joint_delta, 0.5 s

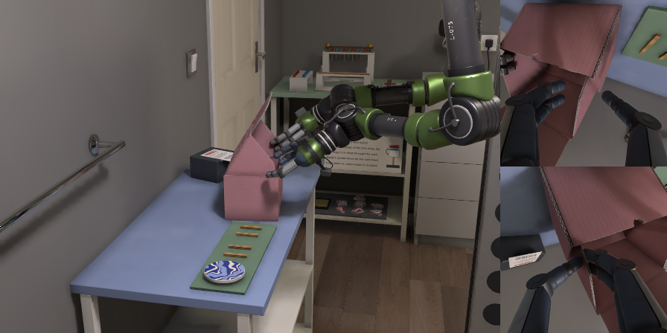R joints -13 -17 101 -31 -33 -57, 519 -99 152, 68 56 -48, -47 83 30, 0, tips 0 -9 144, 12 5 145, -12 8 146. L joints -35 -23 106 -55 -67 -14, 459 105 160, 84 -24 -49, 9 95 -30, 54, tips 0 36 146, 12 -35 147, -12 -35 147. Torso joints 784. Base. Camera 29 1607 702, 30 -90 -33, -95 -31 -2

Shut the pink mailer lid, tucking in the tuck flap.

R501501498504502496500t500513495i500481489m500493497 L524418704584460242501t500500500i500500500m500500501 B500500500
